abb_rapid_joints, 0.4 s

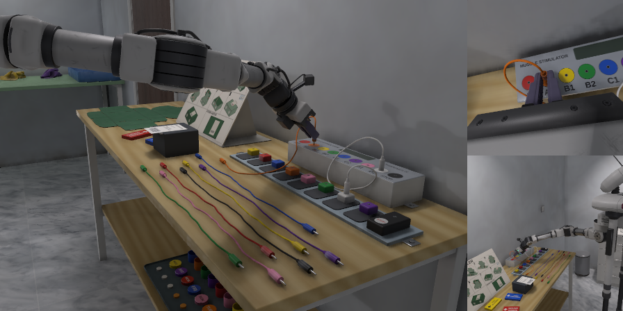R joints 17 83 -97 72 49 -49 56, 973 246 94, 68 20 -70, 28 -96 -1, 10. Torso joints 682. Base. Camera 536 -773 368, 20 93 -30, 98 -21 0
MoveAbsJ [17.2,82.7,-97.3,71.7,49.1,-48.7,55.5], vmax, fine, tool0;
g_MoveTo 9.7;
Set_torso [681.8];
Set_base [0.0,0.0,0.0];

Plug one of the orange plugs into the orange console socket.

MoveAbsJ [15.8,80.5,-97.7,68.7,49.2,-47.6,54.1], vmax, fine, tool0;
g_MoveTo 0.3;
Set_base [0.1,0.0,0.0];
